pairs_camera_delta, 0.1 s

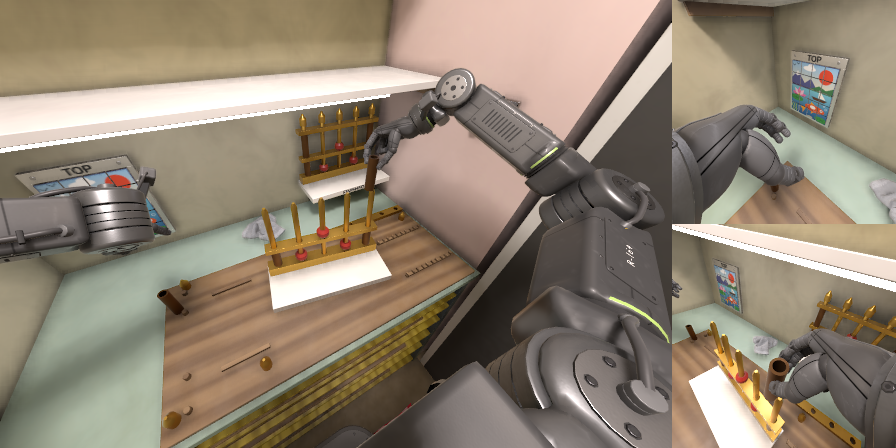R 92 -145 531, -38 87 32, -68 -49 55, 18, tips 13 25 104, 20 56 105, 5 54 104, -9 36 47, -18 35 43. L -370 17 446, -2 18 98, 100 -2 2, 43, tips 13 -11 105, 20 -67 106, 5 -67 105, -8 -34 55, -18 -33 50. Base. Camera 593, 0 -74 -67

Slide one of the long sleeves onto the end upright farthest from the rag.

R: position x=+9 y=-9 z=+8 rotation rx=+0.2 ry=+0.4 rz=-0.2 grip=-15 thumb thumb_x=+2 thumb_y=+12 thumb_z=-3 index index_x=-1 index_y=-7 index_z=-2 middle middle_x=+0 middle_y=-5 middle_z=-2 ring ring_x=+0 ring_y=+0 ring_z=+0 little little_x=+0 little_y=+0 little_z=+0 | L: position x=+0 y=+0 z=+0 rotation rx=+0.1 ry=+0.0 rz=+0.0 grip=+1 thumb thumb_x=+0 thumb_y=+1 thumb_z=+0 index index_x=+0 index_y=+0 index_z=+0 ring ring_x=+0 ring_y=+0 ring_z=+0 little little_x=+0 little_y=+0 little_z=-1 | base forward=+0 left=+0 turn_left=+0.0
